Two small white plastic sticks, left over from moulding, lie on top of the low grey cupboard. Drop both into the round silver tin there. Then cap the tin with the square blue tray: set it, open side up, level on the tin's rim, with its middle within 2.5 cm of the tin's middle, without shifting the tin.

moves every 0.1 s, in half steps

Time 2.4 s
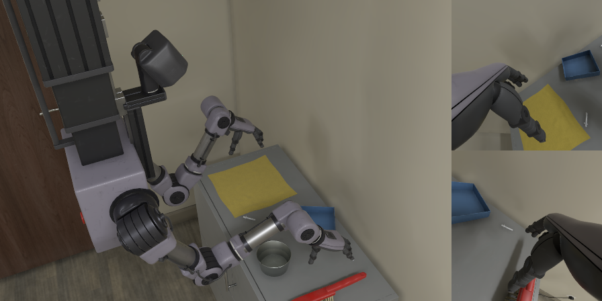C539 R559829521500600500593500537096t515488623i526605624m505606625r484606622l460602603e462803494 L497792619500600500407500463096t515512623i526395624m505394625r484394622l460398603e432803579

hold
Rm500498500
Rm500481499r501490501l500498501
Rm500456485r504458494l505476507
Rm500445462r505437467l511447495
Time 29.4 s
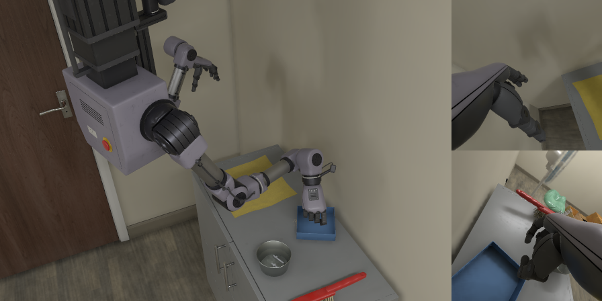C539 R557833566499599510508510401014t515526609i523567610m505544574r489540566l473538559e483780547 L459767695500600500425500434096t515512623i526395624m505394625r484394622l460398603e412778635

Rt500497504i500504506m500499505r500500501
Rt500488512i501516514m500501521r500498513l500498505
Rt500473515i502530515m500522542r500511539l500501526
Rt500467510i503529508m500555544r497547553l496525546
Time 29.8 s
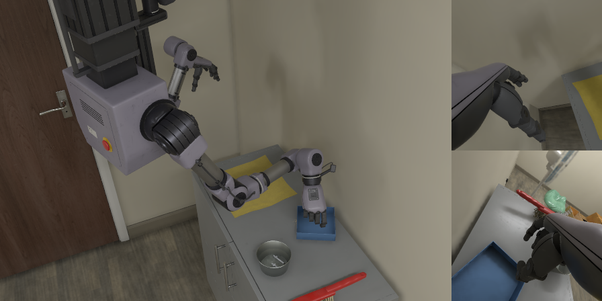C539 R557833566499599510508510401037t515513621i524585624m505546598r489538583l474535569e483780547 L459767695500600500425500434096t515512623i526395624m505394625r484394622l460398603e412778635

Ri502521500m500553528r495564539l489555540
Rm500536508r496547516l488558517
Rt500495499m500517500r498525500
Rm500509499r499510498l497516494
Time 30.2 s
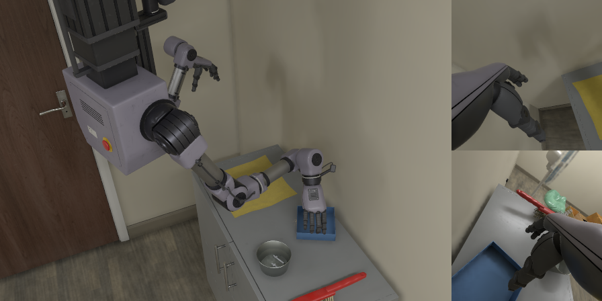C539 R557833566499599510508510401096t515489623i526606624m505601626r484600623l462594607e483780547 L459767695500600500425500434096t515512623i526395624m505394625r484394622l460398603e412778635

Rl498507497
R500504500t500502501i500498501m500499500r500500499l500501499
R500524500t500506501i499495501m500494500r500495500l501496502
R498550501t500509501i499492501m500491500r501491500l501493503
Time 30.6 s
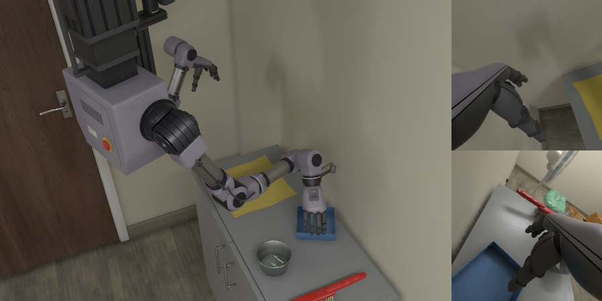C539 R557835566499599510508510401096t515489623i526603625m505604625r484603621l461598605e483780547 L459767695500600500425500434096t515512623i526395624m505394625r484394622l460398603e412778635

R498570501t500511501i499491500m500490500r501490500l501494503
R498578500t500511501i499490500m500489500r501489500l502493503
R498572500i499490500m500489500r501490500l502492503
R498560500i499490500m500489500r501489500l502490502
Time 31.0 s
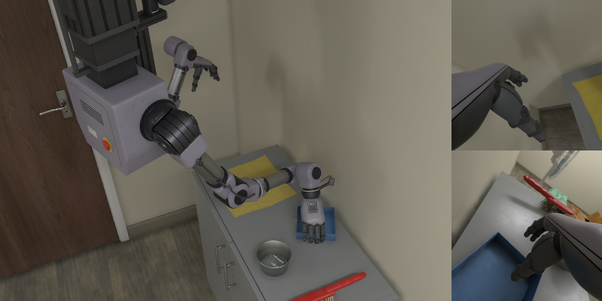C539 R556850566499599510508510401071t515504626i524590626m505590625r485590621l463590609e484779550 L459767695500600500425500434096t515512623i526395624m505394625r484394622l460398603e412778635

R500542500t500501498i499490500m500489500r501489500l502490501
R500528500t500505499i499490500m500489500r501489500l502490500
R500514500t500508500i499489500m500489500r501490500l502491499
Rt500510500i499494500m500495500r500495500l502493499
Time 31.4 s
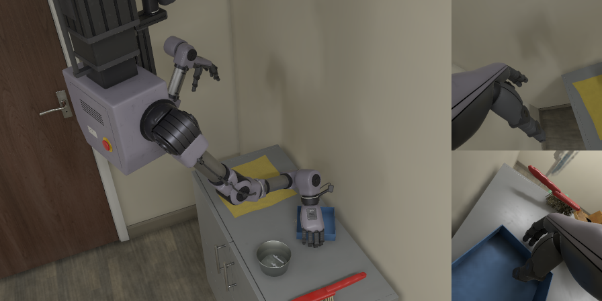C539 R556857566499599510508510401053t515508624i523577626m505576625r487576622l466576610e486778551 L459767695500600500425500434096t515512623i526395624m505394625r484394622l460398603e412778635

Rt500511500i500495500m500495500r500495500l500498500
Rt500511500i500496500l500499500
Rt500504499i500495499m500497499l500499500
Rt501517496i499489497m500494498
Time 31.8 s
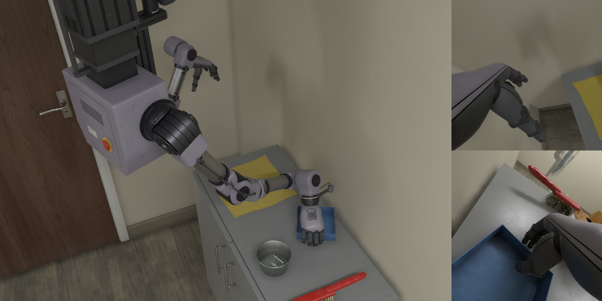C539 R556857566499599510508510401036t515520624i523571625m505571625r487571621l467573609e486778551 L459767695500600500425500434096t515512623i526395624m505394625r484394622l460398603e412778635

Rt500501500i500497500m500497500r500497500l501497500
Rt500502501i500498501m500497501r500495500l501495500
Rt499499502i500500502m500497501l501495500
Rt500503500i500496500m500495500r500495500l501495500
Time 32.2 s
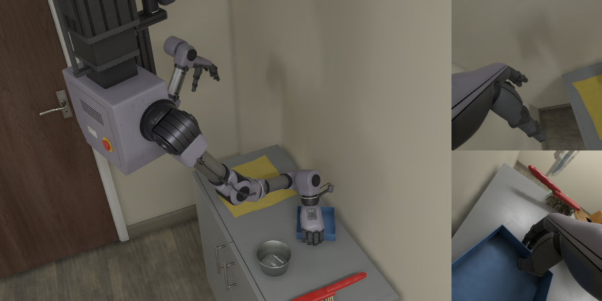C539 R556857566499599510508510401026t515525624i522566625m505566625r487567621l468568609e486778551 L459767695500600500425500434096t515512623i526395624m505394625r484394622l460398603e412778635

Rt500505500i500495500m500495500r500495500l501495500
Rt500505500i499494500m500495500r500495500l501495500
Rt500504500m500495500r500495500l501496500
Rt500504500i499494500m500495500r500495500l501495500
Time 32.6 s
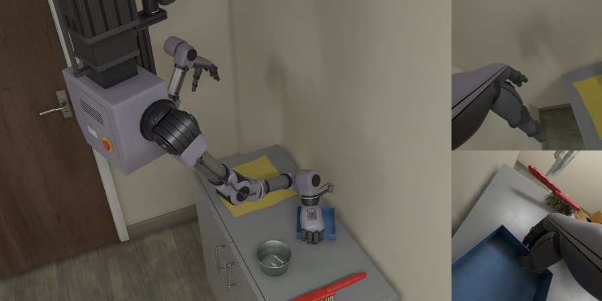C539 R556857566499599510508510401014t515530624i522560626m505560625r488561622l469562609e486778551 L459767695500600500425500434096t515512623i526395624m505394625r484394622l460398603e412778635

Rt500505500i499494500m500495500r500495500l501495500
Ri499494500m500495500r500495500l501495500
Rt500505500i499494500m500495500r500495500l501495500
Rt500505500m500495500r500495500l501495500
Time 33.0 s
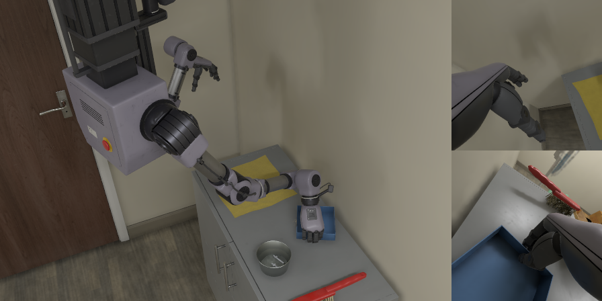C539 R556857566499599510508510401003t515535624i521553626m505554625r489555622l470556609e486778551 L459767695500600500425500434096t515512623i526395624m505394625r484394622l460398603e412778635

R500490500t500505500
R500472500t501510497i499492497m500498499r500495500l501495500
R500448498500496500500t503525489i499483493m500495497r500495500l501495500
R499426496500488500500t505537479i498476488m500491494
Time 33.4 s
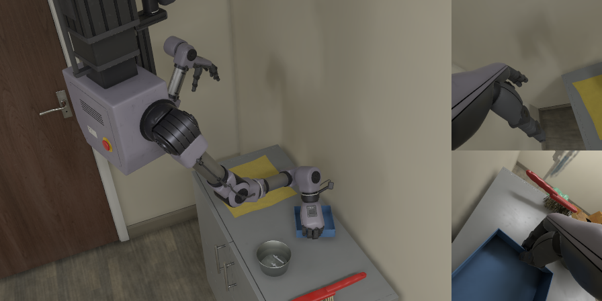C539 R556851566499599511509511401000t515538624i521551626m505551625r489550622l471550610e484779549 L459767695500600500425500434096t515512623i526395624m505394625r484394622l460398603e412778635

R489416485500484500500t506538478i498476488m500490494r501494497
R475422467500482500500t506538478i498475487m500489494r501493496
R459436447500480502500i498474487
R446460432500478502500r500495497
